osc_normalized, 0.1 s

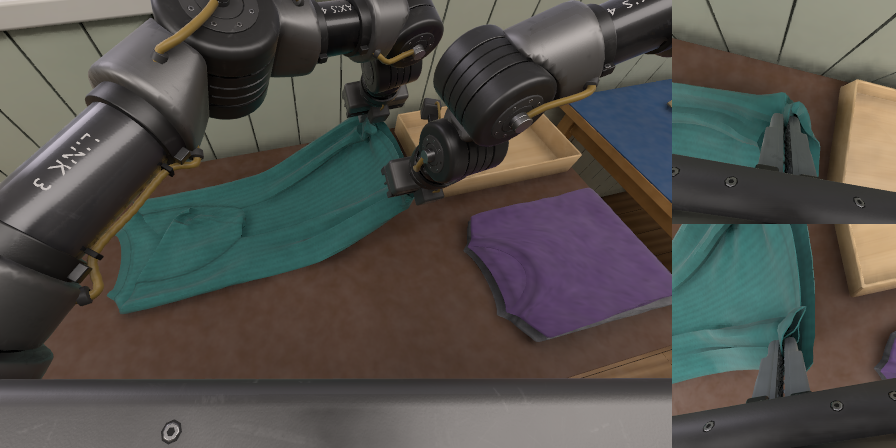R 479 -120 176, 43 12 -89, 25 -97 0, 4. L 680 -64 175, 51 9 -86, 24 -97 4, 4. Base. Head 0 57. Camera 120 0 614, 54 0 -84, 0 -100 0

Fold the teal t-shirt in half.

[-0.005, 0.001, 0.082, -0.006, -0.020, 0.012, 0.91, -0.004, 0.011, 0.081, 0.000, 0.000, 0.000, 1.00, 0.000, 0.000, 0.000, 0.000, 0.000]
